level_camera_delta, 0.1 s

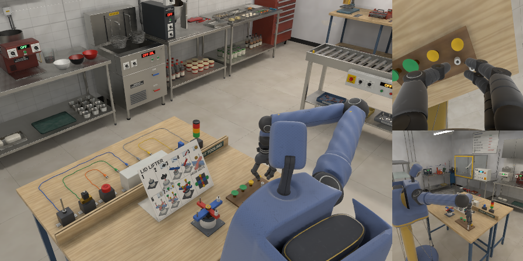R 381 1287 1539, 4 100 1, 97 -4 25, 31, tips 0 -27 177, 15 26 178, -15 26 178. Base. Camera 1372, 0 53 85, 100 1 0

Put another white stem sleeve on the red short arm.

R500505499501500500501t500500500i500500500m500500500 B500500500
